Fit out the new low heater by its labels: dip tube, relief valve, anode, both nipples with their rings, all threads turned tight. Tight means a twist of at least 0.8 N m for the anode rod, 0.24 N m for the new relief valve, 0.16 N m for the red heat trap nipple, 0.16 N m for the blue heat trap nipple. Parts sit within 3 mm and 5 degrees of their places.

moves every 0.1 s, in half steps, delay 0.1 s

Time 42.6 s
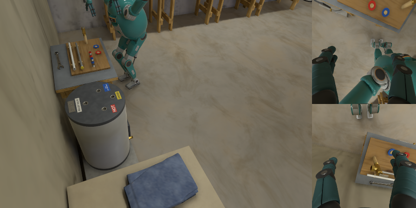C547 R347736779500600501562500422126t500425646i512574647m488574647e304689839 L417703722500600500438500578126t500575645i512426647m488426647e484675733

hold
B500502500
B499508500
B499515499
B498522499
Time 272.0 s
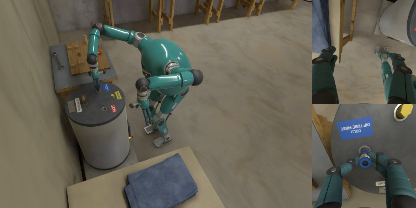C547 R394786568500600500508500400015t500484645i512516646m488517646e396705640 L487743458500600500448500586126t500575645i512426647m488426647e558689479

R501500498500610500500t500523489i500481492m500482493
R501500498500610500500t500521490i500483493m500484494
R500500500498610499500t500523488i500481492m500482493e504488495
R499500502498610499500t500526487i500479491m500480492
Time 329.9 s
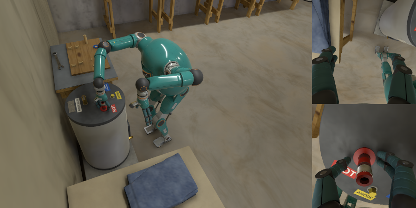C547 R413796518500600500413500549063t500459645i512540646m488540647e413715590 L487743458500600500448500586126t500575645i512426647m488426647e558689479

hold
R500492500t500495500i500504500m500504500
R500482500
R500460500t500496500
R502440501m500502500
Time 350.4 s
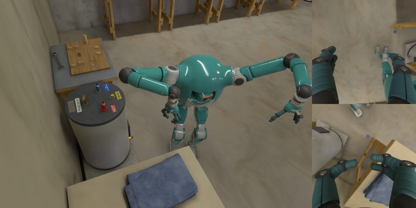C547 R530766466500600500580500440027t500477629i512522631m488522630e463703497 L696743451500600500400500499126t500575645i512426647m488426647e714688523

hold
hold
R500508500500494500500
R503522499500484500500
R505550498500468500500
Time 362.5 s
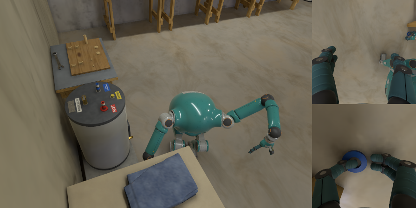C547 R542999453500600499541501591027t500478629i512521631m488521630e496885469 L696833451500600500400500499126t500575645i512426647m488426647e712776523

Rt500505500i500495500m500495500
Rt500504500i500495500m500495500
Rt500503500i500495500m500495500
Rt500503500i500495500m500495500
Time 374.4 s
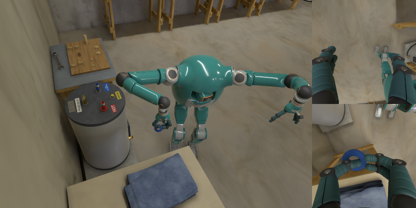C547 R512780464500600500600500499006t500486630i512509631m488510631e454711514 L696744451500600500400500499126t500575645i512426647m488426647e725719511

R398482513500576500500
R396482512500576500500
R397482511500576500500e511464571
R397482511501576503500
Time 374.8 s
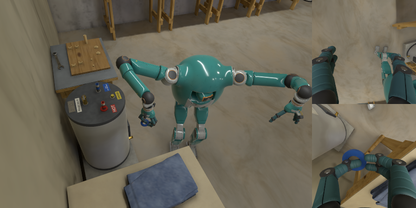C547 R489776467500600500582500443006t500486630i512509631m488510631e456700533 L696744451499600500400499499126t500575645i512426647m488426647e725719511

R397482511499576502500
R396482512500576500500
R396480512500576500500
R399480511500576500500
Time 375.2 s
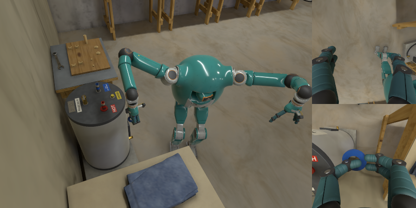C547 R463771469500600500530500405006t500486630i512509631m488510631e459695542 L696744451500600500400500499126t500575645i512426647m488426647e725719511

R398482513499576502500
R399482511499576502500e502498505
R406482510500576500500
R419486509500570500500
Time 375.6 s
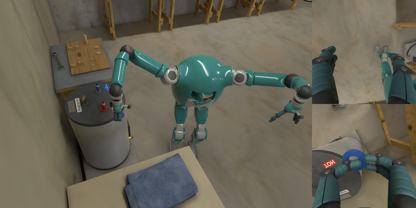C547 R441767472500600500471500404006t500486630i512509631m488510631e459694543 L696744451500600500400500499126t500575645i512426647m488426647e725719511

R448492507502550501500
R473494504501530503500
R489496500499514502500
hold
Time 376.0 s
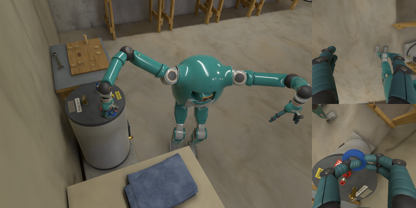C547 R433765473500600501447501415006t500486630i512509631m488510631e459694542 L696743451500600500400500499126t500575645i512426647m488426647e725719511

R500502500
hold
B500499499
B499497494
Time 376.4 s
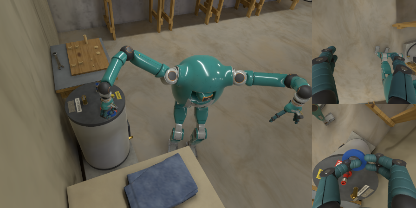C547 R433766473500600501447500415006t500486630i512509631m488510631e459694542 L696744450500600500400500499126t500575645i512426647m488426647e724719511

B496491483
B493485471
B490479460
B488475452
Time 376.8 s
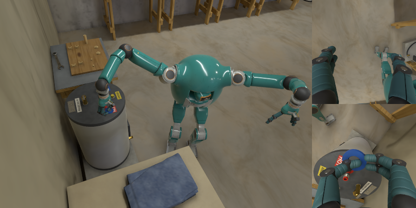C547 R421766489500600501440500420006t500486630i512509631m488510631e453694555 L681744445499600500400499507126t500575645i512426647m488426647e715719503

B487471444
B485468439
B484466435
B484466434
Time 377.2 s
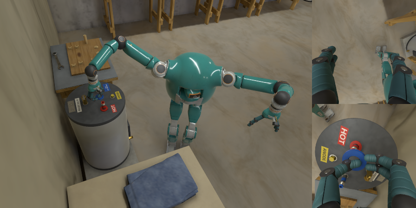C547 R401766522500600501428500430006t500486630i512509631m488510631e441694587 L651744437500600500403499523126t500575645i512426647m488426647e689719488

B484468437
B485470441
B487473447
B489477454
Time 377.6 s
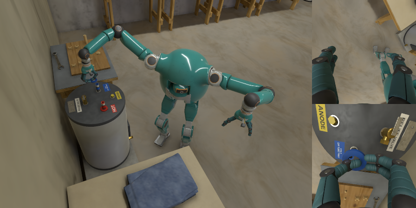C547 R384766566500600500416500445006t500486630i512509631m488510631e436694621 L613743435500600500409500541126t500575645i512426647m488426647e662719477

B492482464
B495487475
B497493487
B499497494
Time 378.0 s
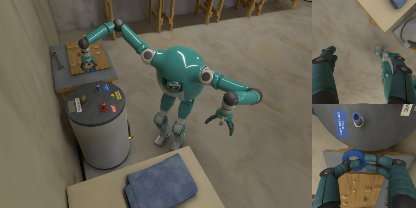C547 R378766590500600500411500454006t500486630i512509631m488510631e436694636 L593743437500600500413500550126t500575645i512426647m488426647e649719474

B501495491
B502489481
B502482469
B502477460
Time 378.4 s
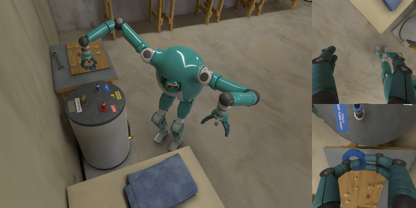C547 R376765598500600501409500458006t500486630i512509631m488510631e435694644 L585744436499600500415499553126t500575645i512426647m488426647e639719471

B502472452
B503469446
B503467441
B503466438
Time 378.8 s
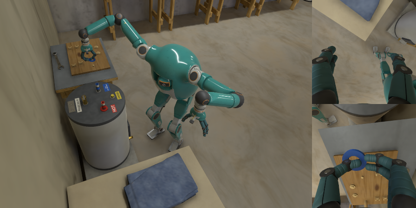C547 R369766636500600501403500475006t500486630i512509631m488510631e435694668 L545744440500600500426500567126t500575645i512426647m488426647e607719465

B502466439
B502466439
B503468443
B503470447
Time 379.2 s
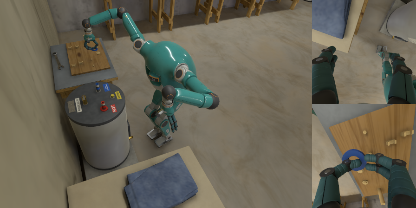C547 R369766677500600500400500493006t500486630i512509631m488510631e440694696 L506743451500600500440500580126t500575645i512426647m488426647e572719464

B502474454
B502479463
B502485473
B501491483
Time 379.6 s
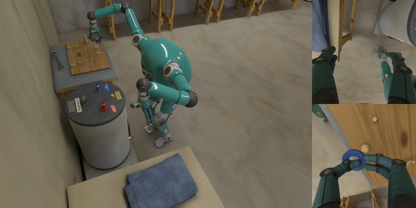C547 R373766702500600500400500505006t500486630i512509631m488510631e446694713 L482743462500600500450500586126t500575645i512426647m488426647e549719467

hold
hold
hold
hold
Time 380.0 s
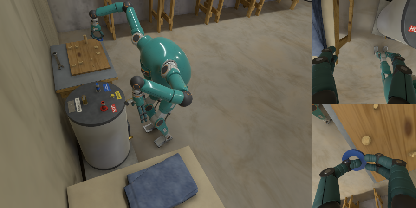C547 R374765704500600500400500506006t500486630i512509631m488510631e447694714 L480744463500600500451500587126t500575645i512426647m488426647e547719467

hold
hold
hold
hold
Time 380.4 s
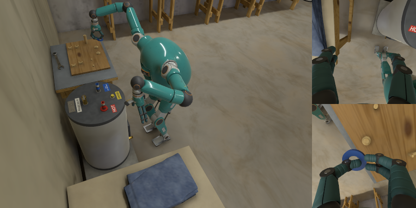C547 R374766704500600501400500506006t500486630i512509631m488510631e447694714 L480743463500600500451500587126t500575645i512426647m488426647e547719467

R498504499
R496512499501500498500
R491526496501500496500
R485540494501500496500
R481550493502500494500
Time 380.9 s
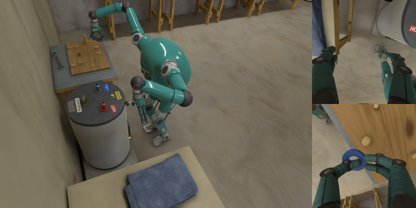C547 R372771704503600501400502506006t500486630i512509631m488510631e443696714 L480743463500600500451500587126t500575645i512426647m488426647e547719467

R480556490502500494500
R480558490502500494500
R480556492502500494500
R481552493502500494500
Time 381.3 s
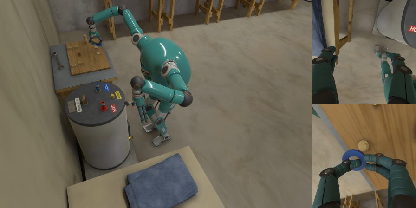C547 R368782702507600503400507506006t500486630i512509631m488510631e434703712 L480743463500600500451500587126t500575645i512426647m488426647e547719467

R486546492503500497500
R489530496503500499500
R494514498
hold
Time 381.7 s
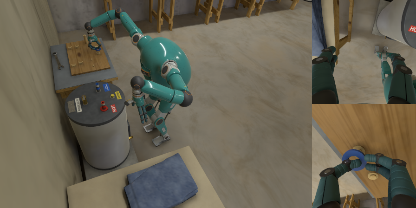C547 R365791701509599504401509506006t500486630i512509631m488510631e429707711 L480743463500600500451500587126t500575645i512426647m488426647e547719467

R500500500
R500500500t500504497i500498499m500499500
hold
hold
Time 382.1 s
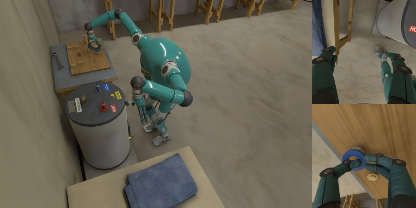C547 R365791700509599504401509506006t500486630i512509631m488510631e429707711 L480743463500600500451500587126t500575645i512426647m488426647e547719467

R500504500
R500508500
R500516500
R500522500
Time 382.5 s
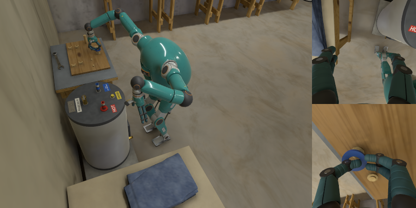C547 R365793700509599504401509506006t500486629i512509631m488510631e428707711 L480743463500600500451500587126t500575645i512426647m488426647e547719467

R501522498
R501518498
R498514499
R500512500
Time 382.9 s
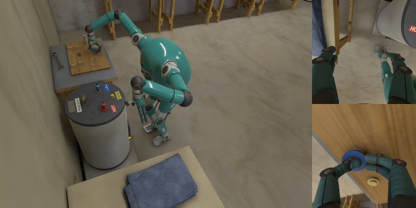C547 R365797700509599504401509506006t500486629i512509631m488510631e427709711 L480743463500600500451500587126t500575645i512426647m488426647e547719467

R500510500
R500510500
R500508500
R500506500t500502499m500498499
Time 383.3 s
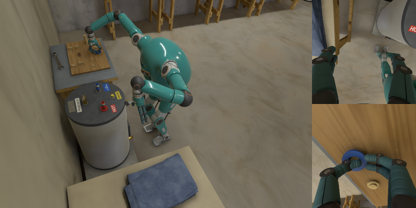C547 R365799700509599504401509506006t500487629i512509631m488511631e427709711 L480743463500600500451500587126t500575645i512426647m488426647e547719467

R500506500499500497500t500501500i500499499m500499499
Rt500499501i500501500m500501500
R500504500500500500500t500497501i500502500m500502500
Rt500496501i500504500m500504500
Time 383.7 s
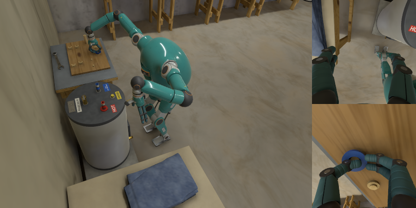C547 R365799700510599504401510506007t500487628i512510631m488511631e426710711 L480744463500600500451500587126t500575645i512426647m488426647e547719467

Rt500494501i500505500m500505500
Rt500490502i500509500m500508500
Rt500489502
Rt500490502m500504499
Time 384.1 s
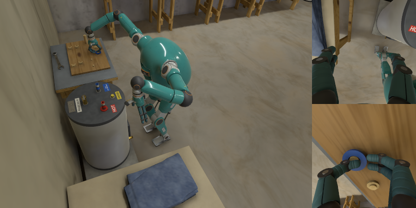C547 R365799700510599504401509506018t500481628i512517631m488517631e426710711 L480744463500600500451500587126t500575645i512426647m488426647e547719467

Rt500492502
hold
R502500501t500496503
R502494501t500498502
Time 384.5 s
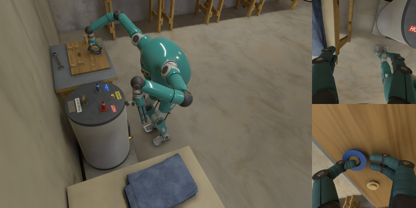C547 R365799700510599504401510506028t500474628i512520631m488520630e426710711 L480743463500600500451500587126t500575645i512426647m488426647e547719467

R502482501t500499502
R501470498t500503500
R504464500499500502500t500506499
R509464499498500506500
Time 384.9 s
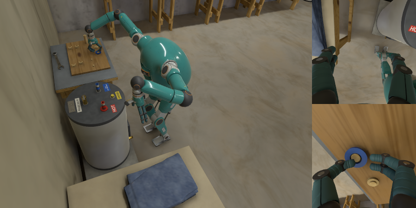C547 R365794700510599504401509506029t500474630i512520631m488520630e429707711 L480743463500600500451500587126t500575645i512426647m488426647e547719467

R516462498497500507500
R518460498496500509500
R518462498496500509500
R516468498497500507500
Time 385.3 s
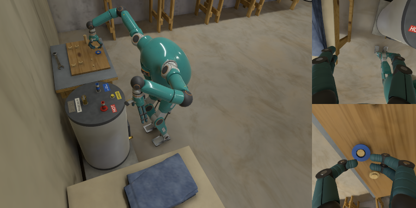C547 R369786700503600502400503506025t500478630i512520631m488520630e436700713 L480743463500600500451500587126t500575645i512426647m488426647e547719467

R511480500498500506500
R506490500
hold
hold
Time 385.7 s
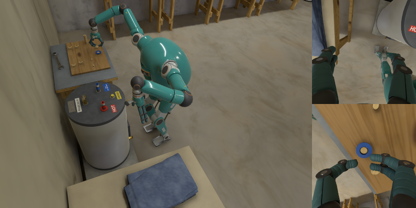C547 R371782700500600501400500506024t500478630i512520631m488520630e440697713 L480743463500600500451500587126t500575645i512426647m488426647e547719467

hold
Rt500499502i500502501m500502502
Rt500488510i500513510m500513511
Rt500468518i500533517m500533518
Rt500455514i500542514m500542514
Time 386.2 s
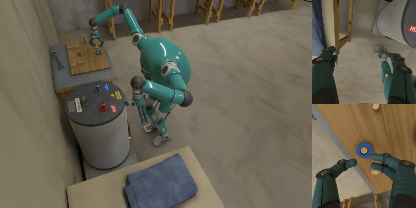C547 R371782700500600500400500506048t500467640i512533641m488532641e440697713 L480743463500600500451500587126t500575645i512426647m488426647e547719467

Rt500462507i500537506m500537506
Rt500477500m500522500
Rt500488498i500514498m500514498
hold
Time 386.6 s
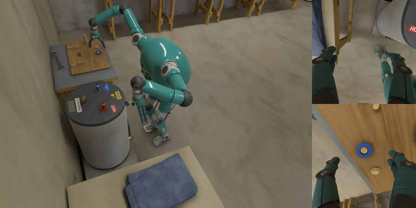C547 R371782700500600500400500506125t500428647i512569647m488570648e440697713 L480743463500600500451500587126t500575645i512426647m488426647e547719467

hold
R501496498t500508499i500490500m500491500
R503494499t500511499i500488500m500488500
R503494499t500511500i500488500m500489500
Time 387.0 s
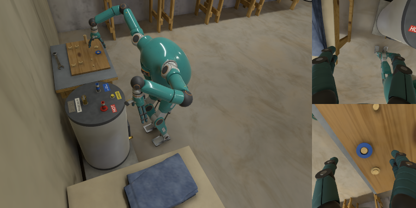C547 R371781699500600500400500506115t500433646i512565647m488565647e440697713 L480743463500600500451500587126t500575645i512426647m488426647e547719467

Rt500509499i500490499m500490499
R500500500t500507500i500489500m500489500
Rt500506500i500488500m500489500
Rt500506500i500488500m500488500
